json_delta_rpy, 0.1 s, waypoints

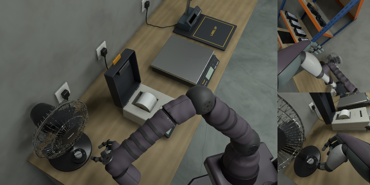R 666 -328 139, 68 -38 -62, -62 -76 -22, 26, tips 15 12 140, 15 72 141, 6 35 80, -9 32 70, -22 32 62. L 467 77 490, 17 -97 -15, -97 -19 14, 114, tips 15 24 137, 21 -109 141, 4 -109 141, -13 -110 136, -28 -111 118. Camera 614 104 1136, -16 -56 -81, -96 27 1

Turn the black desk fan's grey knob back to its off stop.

{"right": {"position": {"x": 45.7, "y": 11.2, "z": -35.1}, "rotation": {"roll": -10.2, "pitch": 3.9, "yaw": -2.4}, "thumb": {"thumb_x": 0.1, "thumb_y": -0.3, "thumb_z": 0.0}, "index": {"index_x": 0.0, "index_y": 0.1, "index_z": 0.0}, "middle": {"middle_x": 0.8, "middle_y": 0.0, "middle_z": -0.4}, "ring": {"ring_x": 0.0, "ring_y": -0.5, "ring_z": 0.1}, "little": {"little_x": 0.0, "little_y": 0.0, "little_z": -0.5}}, "left": {"position": {"x": 0.4, "y": -0.1, "z": -0.1}, "rotation": {"roll": 0.0, "pitch": -0.1, "yaw": -0.1}}}
